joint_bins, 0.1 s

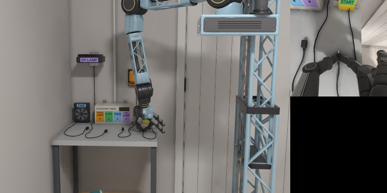R joints 29 87 0 106 41 -39 108, 463 -349 27, 6 -49 -87, -100 -9 -2, 8, tips 0 -17 174, 30 116 164, 0 14 177, -30 115 164. Torso joints 903. Base. Camera 242 1682 534, 10 -98 -15, -99 -10 0

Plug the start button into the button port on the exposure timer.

131 124 126 128 127 131 126 0 128 128 128 128 126 129 128 128 128 128 126 129 128 128 128 128
